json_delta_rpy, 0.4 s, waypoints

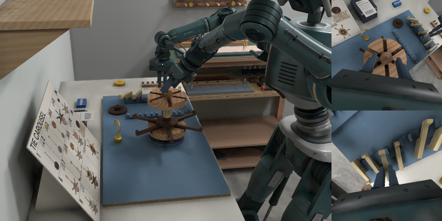R 382 -523 74, 2 2 -100, 93 -38 1, 11. L 442 -159 221, 39 -47 -79, -77 -63 -1, 52. Base. Camera 759 1068 756, -22 -87 -44, -97 24 1

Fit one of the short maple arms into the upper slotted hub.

{"right": {"position": {"x": 4.6, "y": 109.0, "z": 80.0}, "rotation": {"roll": -0.6, "pitch": 0.1, "yaw": 21.5}, "grip": 0.00}, "left": {"position": {"x": -1.2, "y": 129.7, "z": -3.9}, "rotation": {"roll": -0.8, "pitch": -0.2, "yaw": 1.0}}, "base": {"forward": 0.0, "left": 0.1, "turn_left": 0.0}}
